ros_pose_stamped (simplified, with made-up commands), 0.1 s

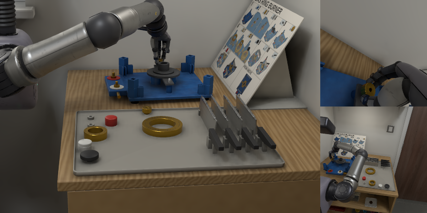R 505 139 73, 0 -2 -100, 47 88 -2, 18, tips 11 24 104, 20 55 105, 5 56 105, -9 36 47. Base. Camera 290 -1520 549, 13 93 -36, 99 -13 2
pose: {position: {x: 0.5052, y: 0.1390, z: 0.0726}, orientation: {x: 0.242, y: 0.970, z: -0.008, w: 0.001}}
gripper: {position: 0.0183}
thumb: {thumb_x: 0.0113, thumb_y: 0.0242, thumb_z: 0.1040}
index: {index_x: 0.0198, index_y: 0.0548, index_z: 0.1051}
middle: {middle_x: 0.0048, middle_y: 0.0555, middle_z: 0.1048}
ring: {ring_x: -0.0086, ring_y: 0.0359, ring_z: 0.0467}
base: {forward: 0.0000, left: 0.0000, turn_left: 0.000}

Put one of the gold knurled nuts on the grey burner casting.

pose: {position: {x: 0.5050, y: 0.1396, z: 0.0724}, orientation: {x: 0.515, y: 0.857, z: -0.004, w: -0.001}}
gripper: {position: 0.0037}
thumb: {thumb_x: 0.0137, thumb_y: 0.0382, thumb_z: 0.1001}
index: {index_x: 0.0190, index_y: 0.0467, index_z: 0.1031}
middle: {middle_x: 0.0054, middle_y: 0.0480, middle_z: 0.1028}
ring: {ring_x: -0.0086, ring_y: 0.0355, ring_z: 0.0474}
base: {forward: 0.0000, left: -0.0001, turn_left: 0.000}
